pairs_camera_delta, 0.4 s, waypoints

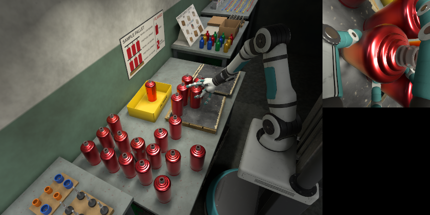R 251 -103 1351, -61 39 69, 34 -66 67, 76, tips 0 -48 146, 89 -29 145, 28 40 146, -24 33 147, -89 -29 146. Base. Camera 1040, -8 -72 -69

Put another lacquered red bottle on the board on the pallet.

position x=-1 y=-1 z=-1 rotation rx=+0.0 ry=-0.1 rz=+0.1 grip=-12 thumb thumb_x=+0 thumb_y=+0 thumb_z=+0 index index_x=+1 index_y=+0 index_z=+0 middle middle_x=+0 middle_y=+0 middle_z=+0 ring ring_x=+0 ring_y=-1 ring_z=+0 little little_x=+0 little_y=+0 little_z=+0 | base forward=+0 left=+0 turn_left=+0.0
